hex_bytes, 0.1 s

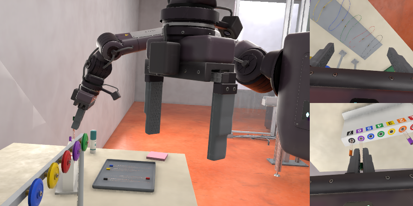R -248 226 930, -34 94 0, 2 0 -100, 6. L 38 91 354, 0 100 0, 59 0 -81, 110. Camera 397, 1 15 99, 100 -6 0

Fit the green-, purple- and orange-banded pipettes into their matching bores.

7B3800740800800800F1C800800800800800800000
